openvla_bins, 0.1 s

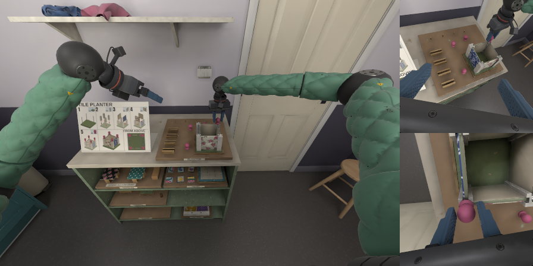R 108 -79 845, 0 79 61, -99 9 -12, 35. L -194 -137 523, 41 15 90, 84 31 -44, 110. Base. Camera 622, 0 -79 -61

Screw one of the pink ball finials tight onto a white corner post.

128 128 128 128 128 128 0 128 128 128 128 128 128 255 128 128 128
